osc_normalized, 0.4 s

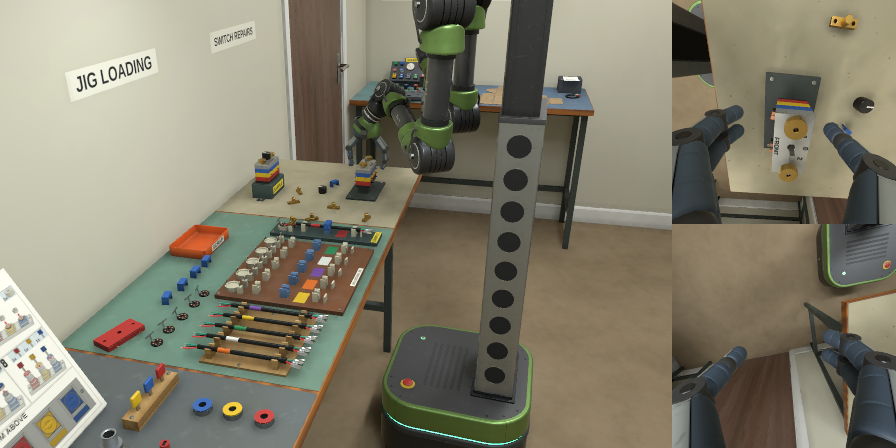R 230 -548 176, 0 0 -100, 9 100 0, 83, tips 0 -51 145, 12 50 147, -12 50 147. L 350 -82 116, 0 0 -100, 100 4 0, 88, tips 0 53 146, 12 -52 147, -12 -52 147. Base. Camera -149 1706 743, 29 -86 -41, -95 -31 -2

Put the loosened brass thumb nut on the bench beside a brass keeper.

[0.000, 0.000, 0.000, 0.000, 0.000, 0.000, -0.32, 0.000, 0.000, 0.000, 0.000, 0.000, 0.000, 0.000, 0.000, 0.000, 0.064, 0.001, 0.007, 0.000, 0.000, 0.000, -0.19, 0.000, -0.038, 0.000, 0.000, 0.037, 0.000, 0.000, 0.029, 0.000, 0.000, 0.000, 0.000]
